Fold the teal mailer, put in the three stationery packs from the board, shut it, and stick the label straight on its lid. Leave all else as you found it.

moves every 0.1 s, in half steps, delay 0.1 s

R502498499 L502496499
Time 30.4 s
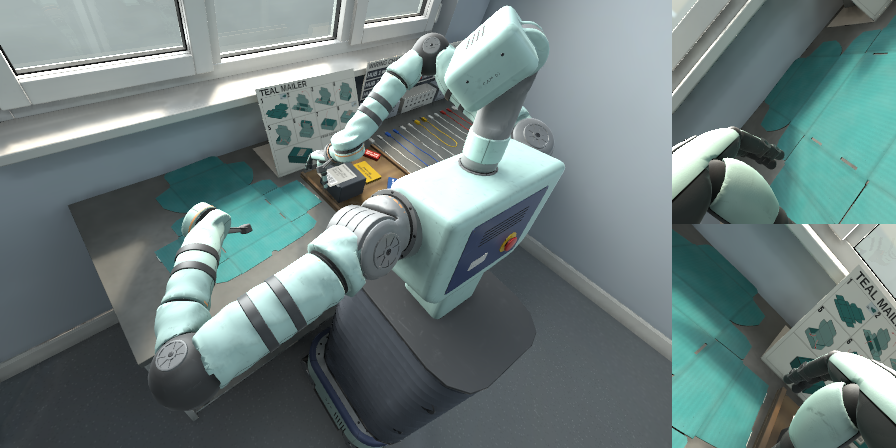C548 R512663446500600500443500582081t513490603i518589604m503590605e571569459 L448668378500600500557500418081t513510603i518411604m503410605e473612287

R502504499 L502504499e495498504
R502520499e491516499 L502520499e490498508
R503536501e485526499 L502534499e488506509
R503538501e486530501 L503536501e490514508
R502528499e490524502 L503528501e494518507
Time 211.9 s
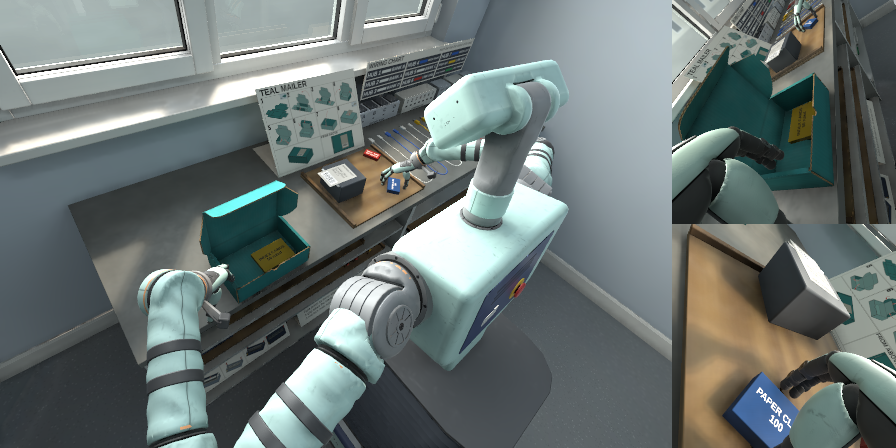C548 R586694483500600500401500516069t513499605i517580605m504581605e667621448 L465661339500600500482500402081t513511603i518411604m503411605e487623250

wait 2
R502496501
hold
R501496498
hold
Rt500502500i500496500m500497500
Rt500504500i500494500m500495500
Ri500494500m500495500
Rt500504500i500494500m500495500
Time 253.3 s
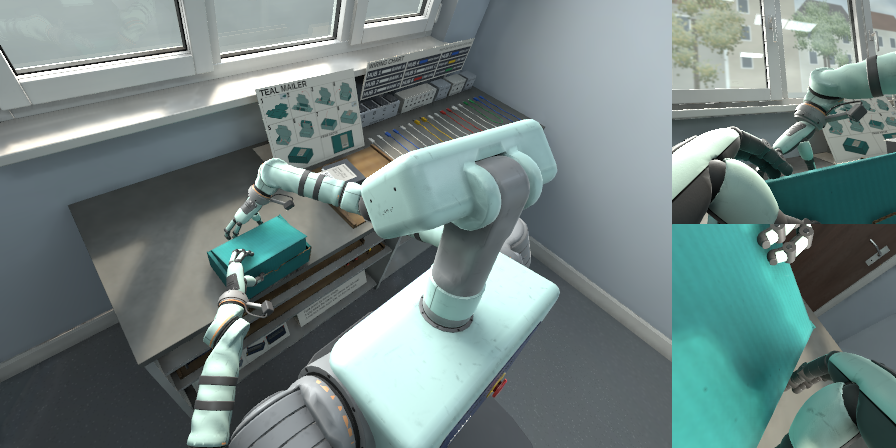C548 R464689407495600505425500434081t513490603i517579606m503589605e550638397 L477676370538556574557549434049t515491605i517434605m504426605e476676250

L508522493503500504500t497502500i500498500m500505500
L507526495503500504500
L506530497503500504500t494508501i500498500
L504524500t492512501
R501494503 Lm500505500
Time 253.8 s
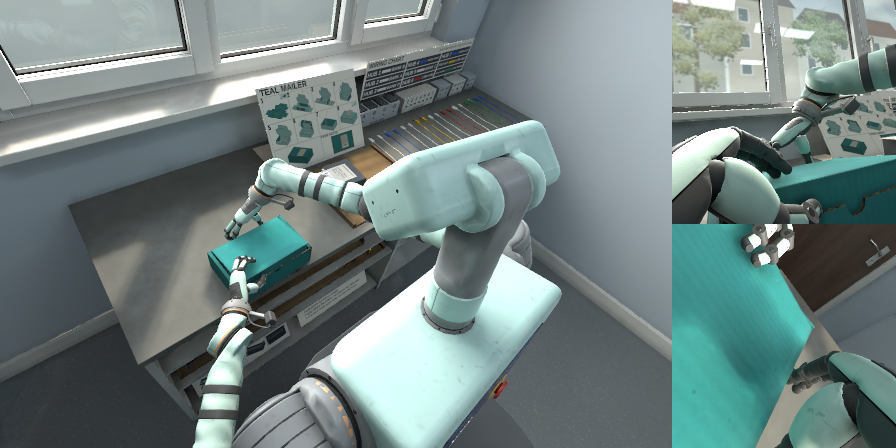C548 R464689407495600505425500434081t513490603i518589604m503589605e550638397 L478680368537554576556553436038t523479603i517432605m504425605e478676247

R496478512 L505506503
R493458517500502500500 L507496499
R498424508 L509486496
R511400492500502500500e522470535 L506480494496498503500
R530422469 L492472489478494507500t492510501i500499500
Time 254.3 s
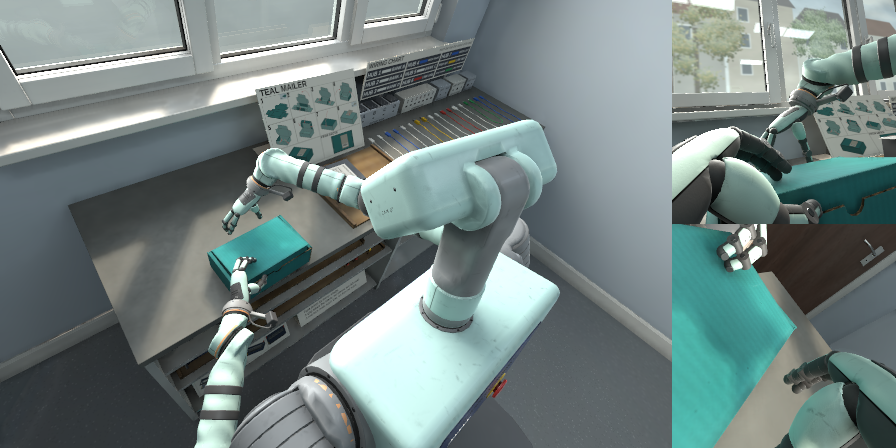C548 R463682409495600505424500435081t513490603i518589604m503589605e549634399 L479679368537554576556552435038t522480603i517431605m504428606e479676246

R549456447501500503500 L477464483459492510500
R566478429 L471464482449490511500
R574486417502500501500 L468466483448488513500
R579492413 L466466484448488513500
R576498418499498502500 L466466484446488512500
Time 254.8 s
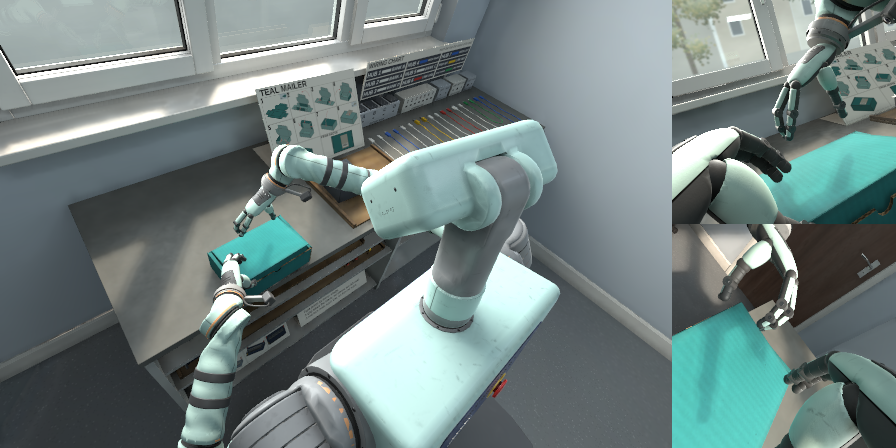C548 R477667394494599508424500436081t513490603i518589604m503589605e567637408 L473672363526580553558531425049t512492605i517430605m504430606e471674254

R551522443 L466466484446490512500
R524542472 L466468484449496514500
R508540489 L466476491465516520500
R502528496 L470484497481538519500
R502520496 L473490499493548517500
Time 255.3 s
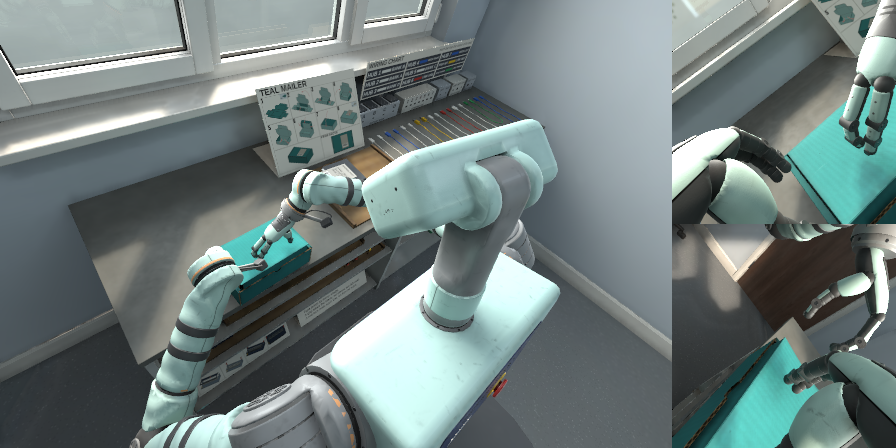C548 R488674382493599508424499435081t513490603i517589604m503589605e577644408 L463665358513598514557504418049t512492605i517430605m504430606e455664273

R504520497 L478492499500552516500e485486485
R503522499 L481496501501552514500e491490488
R501520498 L482496504501552514500e488488493
R501512498 L480496503501552514500e488488496
R503498499 L480496503501552514500e488488501
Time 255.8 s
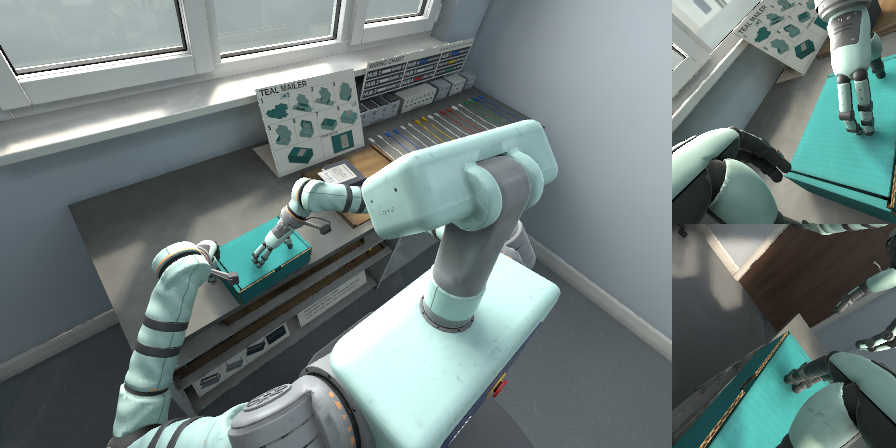C548 R488680382493599507424499435081t513489603i517589604m503589605e578647407 L456663358503600508511507401049t512492605i517430605m504430606e449659269

R502464501 L478496502501552514500e488486505
R500436500 L479496500501552514500e488486509
R501452498 L481494501503552515500
R504482497 L481496501502552517500
R503494499 L481496501500552516500
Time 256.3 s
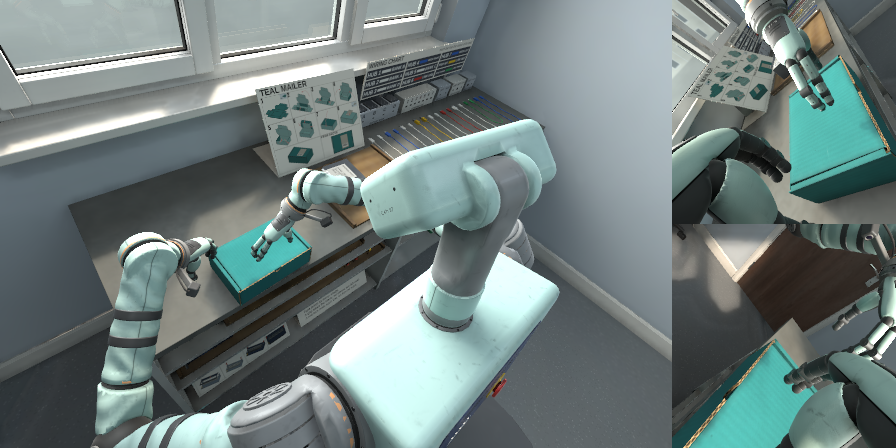C548 R488672382493599508424500435081t513489603i517589604m503589605e577643409 L449663359494599510461507408049t512492605i517430605m504430606e446655270

L481496501500552513500
L484496500501544512500e493486526
L488496501501532510500
L496496500502516505500
hold
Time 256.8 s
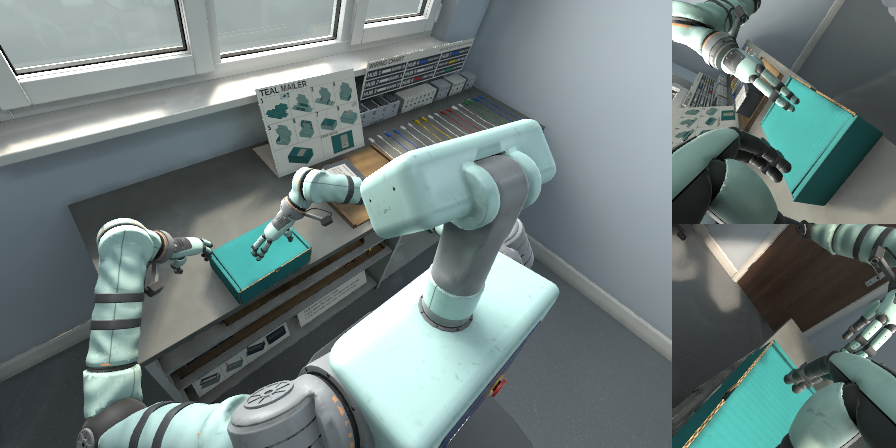C548 R488672382493599507424500435081t513489603i517589604m503589605e577642409 L444663360487598516426501433049t512492605i517430605m504430606e443650275

hold
hold
hold
R500498500
hold
hold
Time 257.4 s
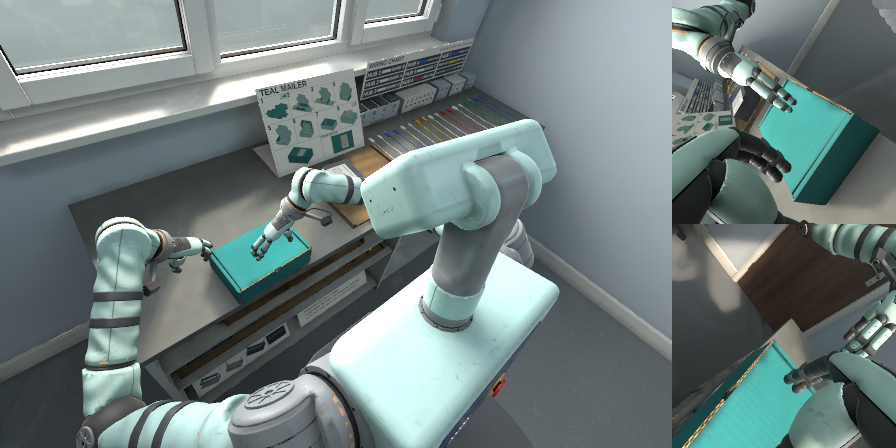C548 R488672382493599507424500435081t513489603i517589604m503589605e577642409 L444663360487598516424501435049t512492605i517430605m504430606e443650275

hold
R533486536514498487500t500510501i500495501m500494500
R566476572529496475500t500516501i500489501m500488500
R577472585534494471500t500515501i500488501m500488500
R579472586532494470500t500512500i500489500m500488500
R577472585533496468500t500513500i500489500m500488500e526440523
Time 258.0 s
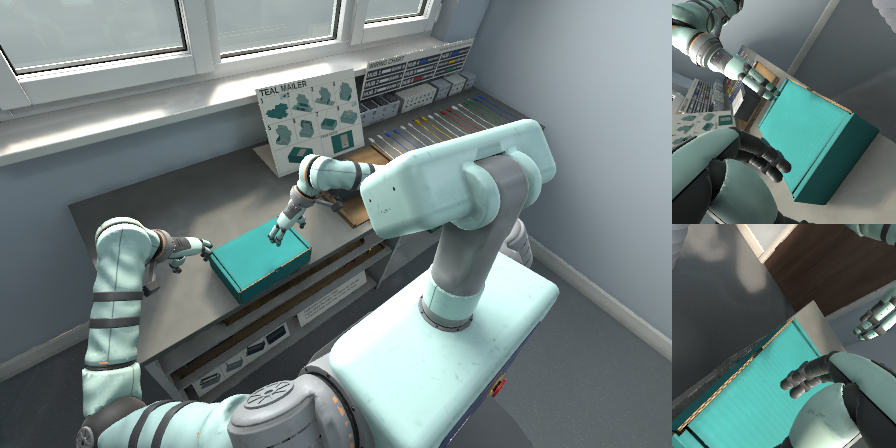C548 R499668395507597524427521435064t513503604i517579606m503579605e582632415 L444663360487598516424501434049t512492605i517430605m504430606e443650275

R574472585533496468500t500513500i500489500m500488500e523446517
R562476583534494466500t500512500i500489500m500488500
R543482580537494465500t500504500i500489500m500489500
R511490576543492462500t500503500i500494500m500495500
R485496574548492458500t500500499m500498500
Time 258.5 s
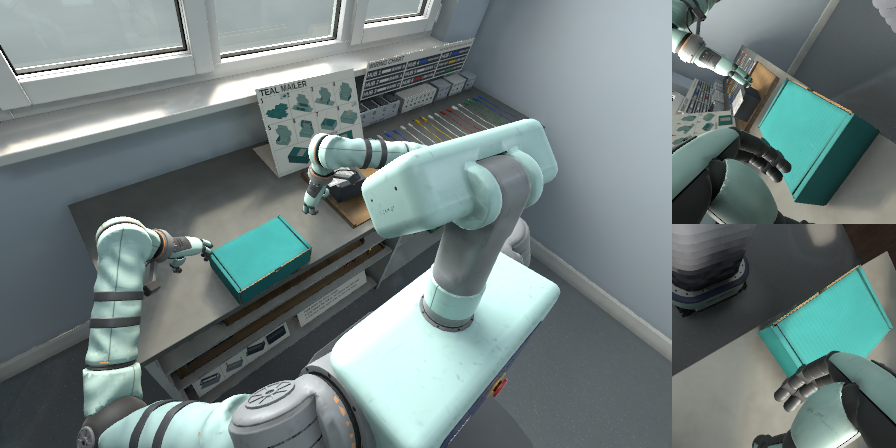C548 R517662419531578554443561445032t513518605i517563606m503562605e586617420 L444663360487598516424501434049t512492605i517430605m504430606e443650275

R472500573550492454500t500507499i500495499m500499500 L501496498500502500500
R467502573550492454500t500501500i500498500m500498500 L501496498
R468502572551490457500t500503500i500496499
R474504570550490459500t501509498i500493498m500495499
R482518559540492464500t500500501i501501500m500499500
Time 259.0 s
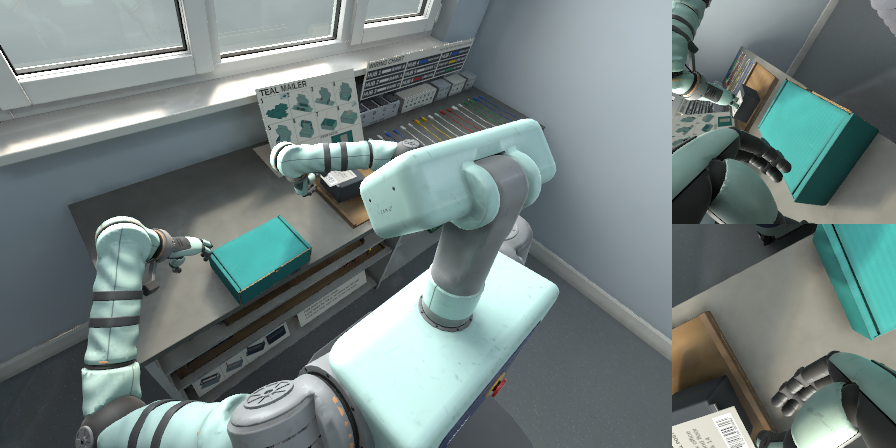C548 R510662441549530582479595477024t513521604i517557605m503559605e563614414 L444663360487598516424500435049t512492605i517430605m504430606e443650276

R490540544529494475500t500498501
R503572529517496486500
R512590516507496495500
R512562507t500499500
R506520501
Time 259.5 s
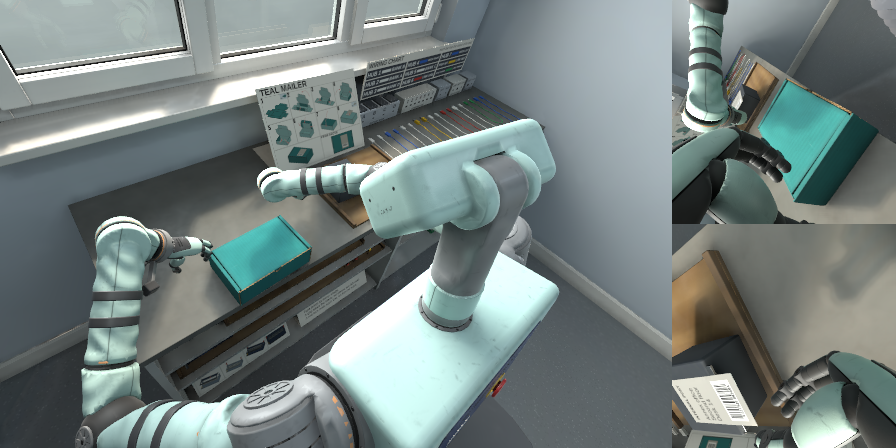C548 R508676453550500587500600500023t513522605i518558605m503557605e551626403 L444663360487598516424500435049t512492605i517430605m504430606e443650276

hold
hold
hold
hold
hold
R505498498
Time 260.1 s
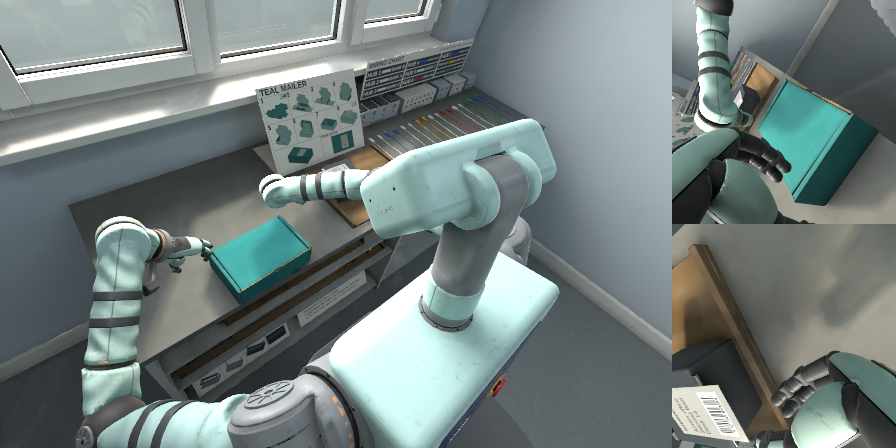C548 R508679453549500587500600500024t513521605i518558605m503557605e551628403 L444663360487598516424500435049t512492605i517430605m504430606e443650276

hold
R504496497
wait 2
R528498515
R549500531
R547500530
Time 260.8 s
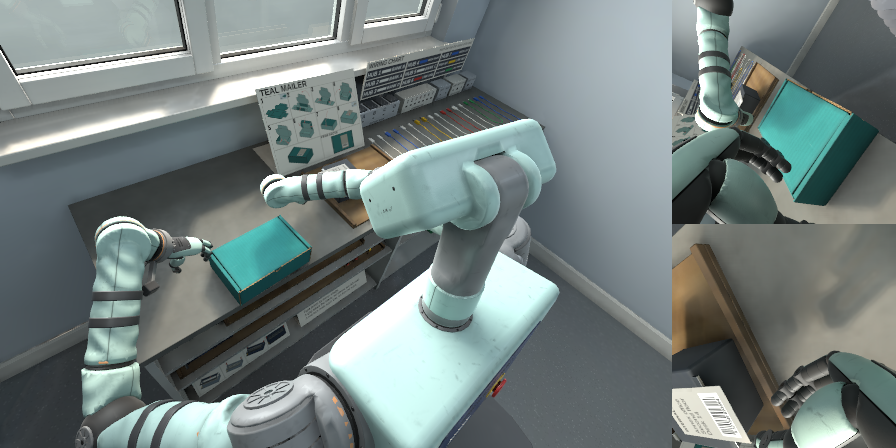C548 R511679454549500587500600500024t513521605i518558605m503557605e553628405 L444663360487598516424501435049t512492605i517430605m504430606e443650276

R533498522
R527496517
R523496512
R515496506
hold
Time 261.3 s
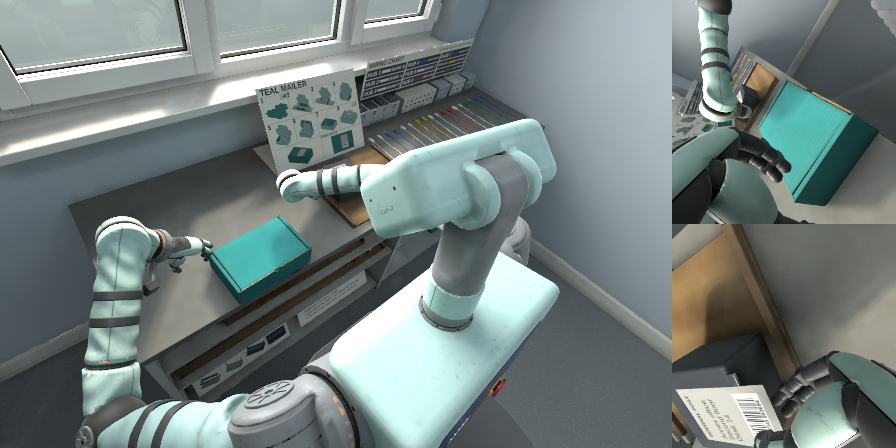C548 R520679461549500587500600500024t513521605i518558605m503557605e561627410 L444662360487598516424501435049t512492605i517430605m504430606e443650276

R503496499
hold
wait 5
Rt500506500i500495500m500495500
hold
Rt500506500m500495500
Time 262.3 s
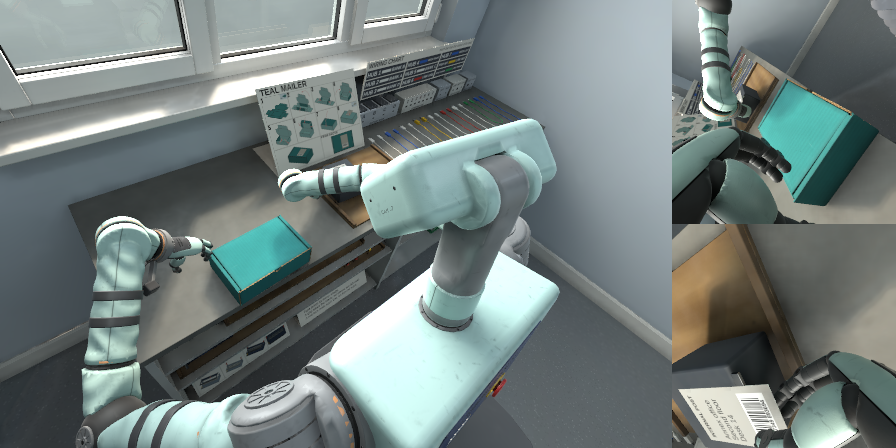C548 R520679461549500587500600500020t513523605i518556605m503555605e562627410 L444662360487598516424500435049t512492605i517430605m504430606e443650276

Rt500506500i500495500m500495500
Rt500505500i500495500m500495500
Rt500505500i500495500m500495500
Rt500506500i500495500m500495500
Rt500506500i500495500m500495500
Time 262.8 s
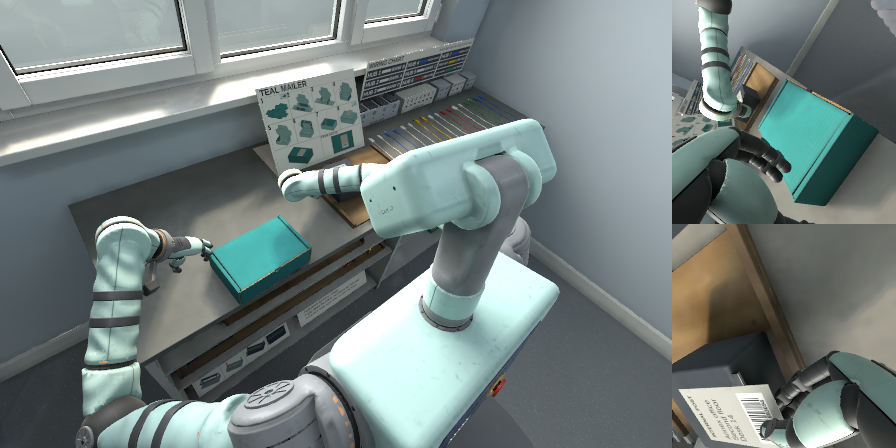C548 R520679461549500587500600500004t513531605i518549605m503548605e562627410 L444662360487598516424500435049t512492605i517430605m504430606e443650276

Ri500494500m500495500
Rt500504498i499497499m500499499
Rt501511495i499494497m500497498
Rt502519492i499490495m501495497
Rt502520491i499489495m501494497
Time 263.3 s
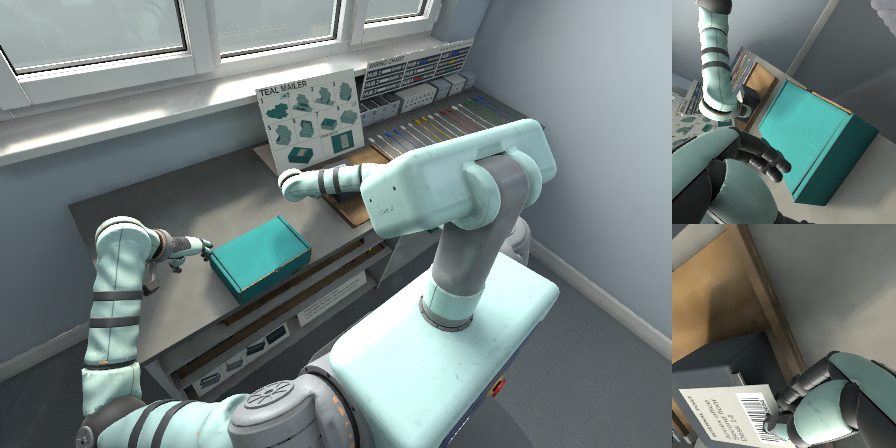C548 R520679462549500587500600500000t513535604i518544605m503545605e562627410 L444662360487598516424500435049t512492605i517430605m504430606e443650276

Ri499489495m501493497
R502496496
hold
Rm500493496
R500488496
R497474494
R492462489
R492460489
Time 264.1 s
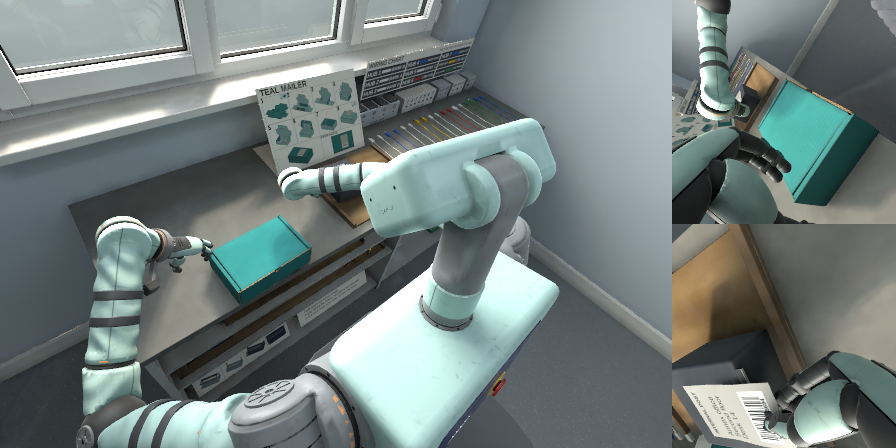C548 R520677461549500587500600500000t513536604i519544605m504544605e562626410 L444662360487598516424500435049t512492605i517430605m504430606e443650276

R491462491
R492464494
R490450485500496500500
R481424472500492500500
R478426452500480500500e509456514
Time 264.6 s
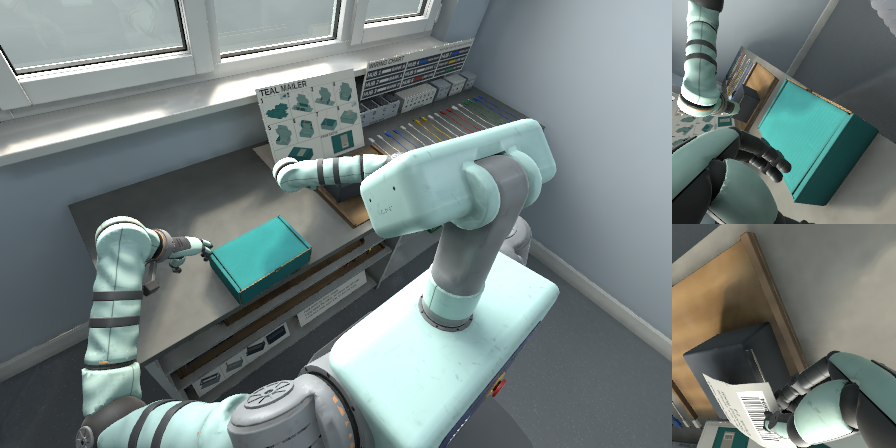C548 R517668459548500588500600500000t513536604i519544605m504544605e562621412 L444663360487598516424500435049t512492605i517430605m504430606e443650276

R482458431497462501500e525470518
R486484420496450500500
R488494416494448499500
R490498417496448500500
R489498419495446502500
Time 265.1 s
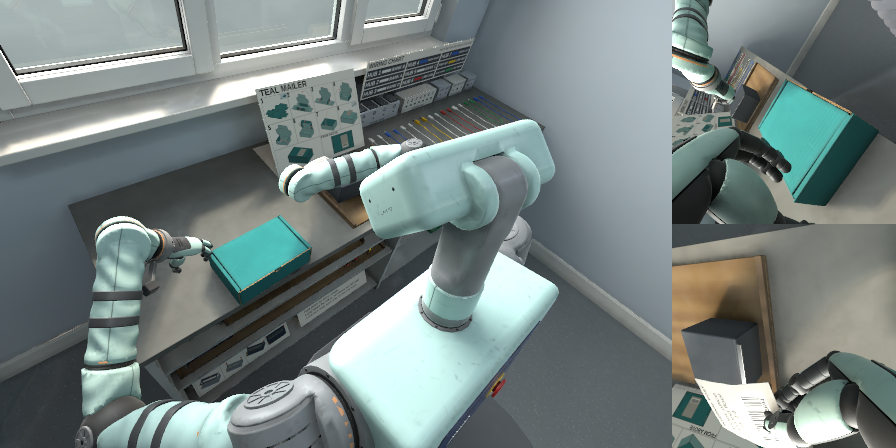C548 R510656441513503599500600496000t513536604i519544605m504544605e569614416 L444662360487598516424501435049t512492605i517430605m504430606e442650276

R487498418495446502500
R486498420496446500500
R485496422496446500500
R486496420494446499500
R487498423496446500500
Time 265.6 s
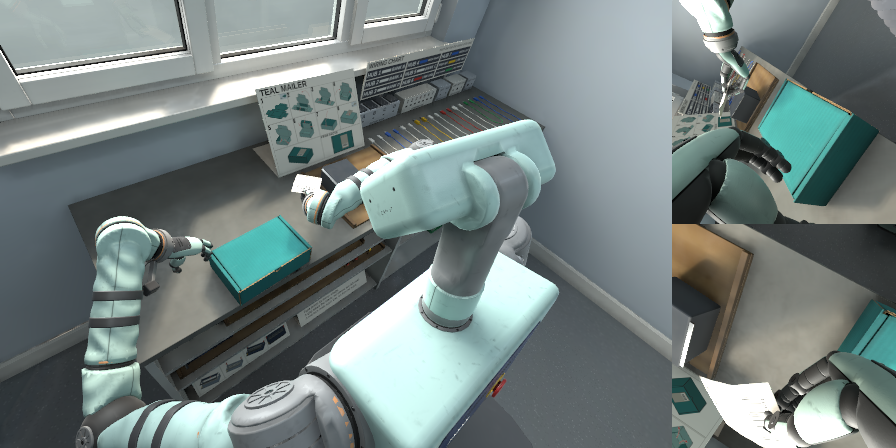C548 R504656418462508592503600493000t513536604i519544605m504544605e576615418 L444662360487598516424501435049t512492605i517430605m504430606e442650276

R485498422495446502500
R484496423495446502500
R485496426495444502500
R484498428496446500500
R485498431496450500500
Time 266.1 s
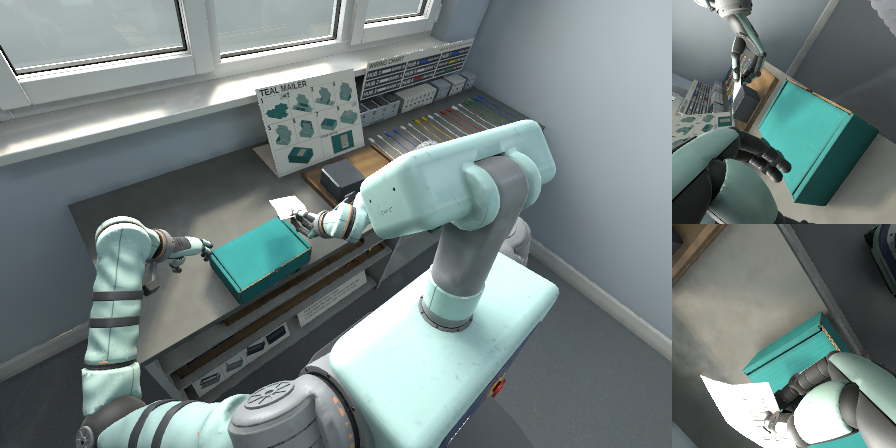C548 R499656396421511561507599490000t513536604i519544605m504544605e581616419 L444662360487598516424501435049t512492605i517430605m504430606e442650276

R489498449496462500500
R495496475497482501500
hold
R501498498500498500500
hold
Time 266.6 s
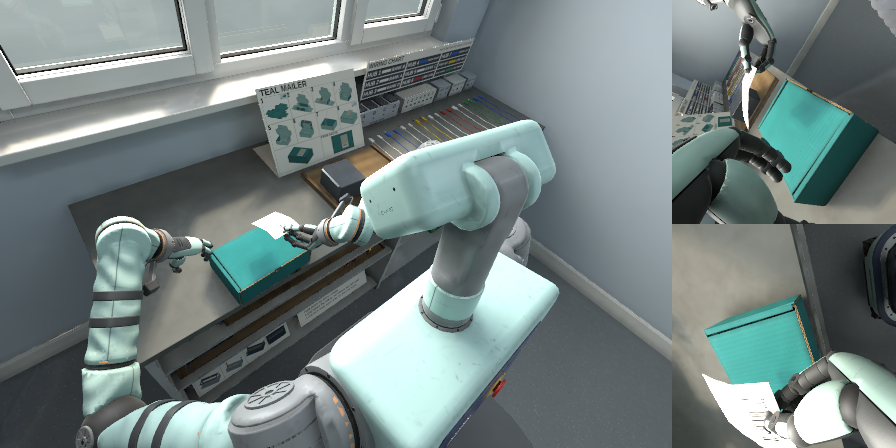C548 R496656385408513537509599490000t513536604i519544605m504544605e582616419 L444662360487598516424500435049t512492605i517430605m504430606e442650276

hold
R460526490489500487500t503519492 Li500501500m500502500
R425552478478502477500 L504498505t500494500i500504500
R448548479484502483500 L520508531496498498500t500498500i500502500
R487534486494500494500 L539514558494496494500t500496500i500502500m500502500
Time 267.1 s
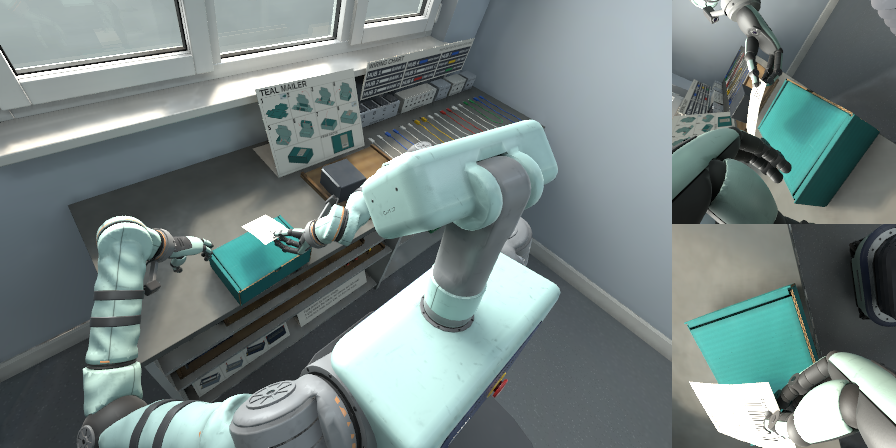C548 R487662382410523536518597482000t514536604i519544605m504544605e573617417 L444662360487598516424500435047t512491605i517431605m504431606e443650276

R508528493 L552512571494496494500t501489499i500507500m500505499
R512526495 L555512575494496494500t500498500i500502500m500501500e527504576
R508528493 L553514574494496494500t501491498i500507499m500504499e534504577
R506526492 L548512567496496495500t500504500i500498500m499500500e533500570
R504514493 L528506540
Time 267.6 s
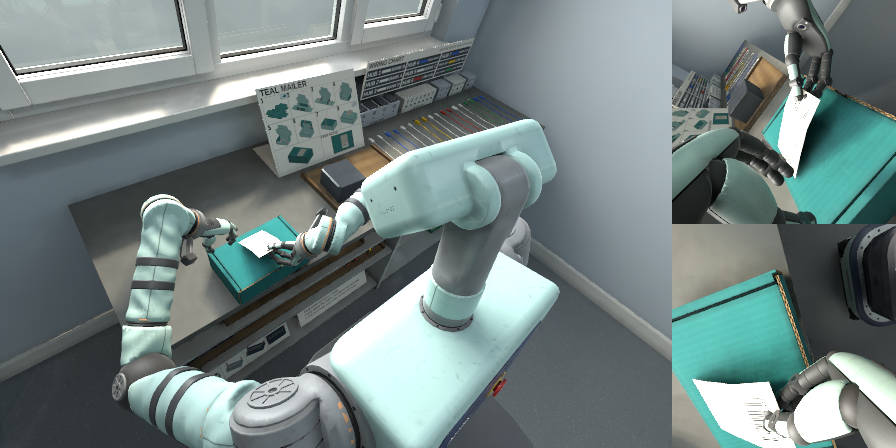C548 R486671380410526535520596479000t514536604i519544605m504544605e571623415 L455667377491599510426500433036t513483604i517436605m504434605e448651294

R502502496 L509500512500500500500
hold
L502496496
L506498501
R500496500 L524508519498500499500
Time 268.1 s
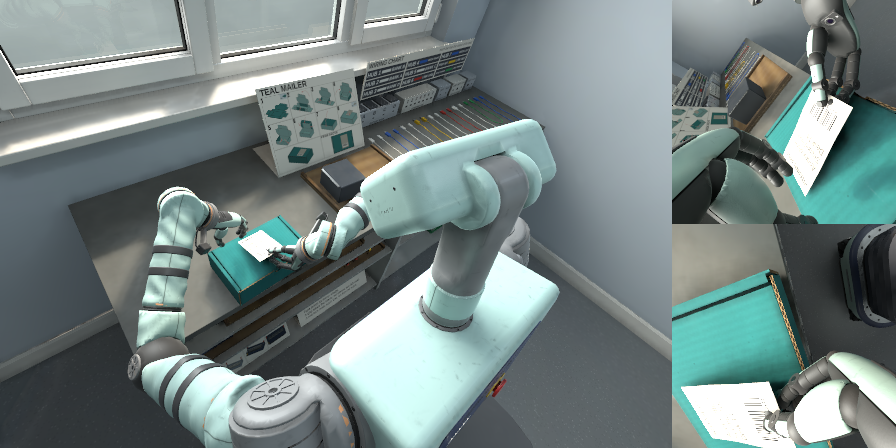C548 R487674380410527535520596479000t514536604i519544605m504544605e571625415 L460669384493599508427500432039t513487604i517434605m503435605e451650300

R497496501 L541516538497500496500
L550518547497500496500
L549518544
L531518526500500500500
L512518507500500500500
